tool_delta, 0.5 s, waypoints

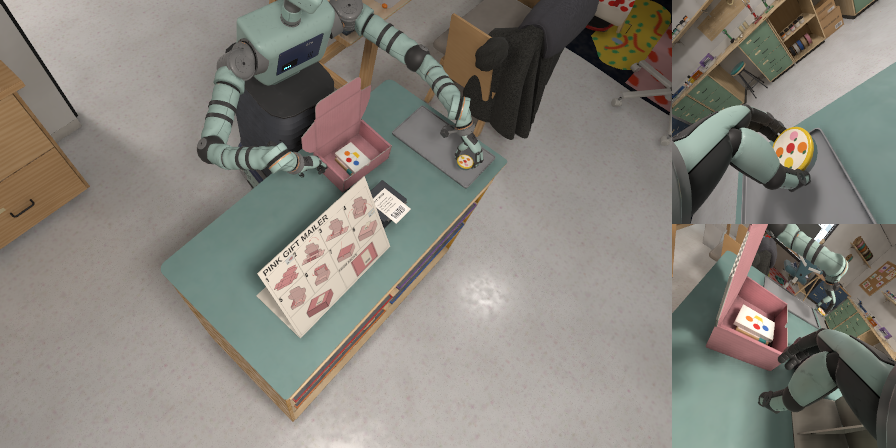R -16 1278 843, 3 99 12, 94 -7 34, 43, tips 13 12 105, 17 67 105, 3 68 105. L 519 1340 948, -7 99 -12, -84 1 54, 48, tips 13 -9 105, 18 -71 105, 3 -68 105. Base. Camera 2239, 5 89 46, 100 -5 0

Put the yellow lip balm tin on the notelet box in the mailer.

R500500500500500500501t500500500i500501500m500500500 L515591447492500558485t501484498i500510499m500508499 B500500500
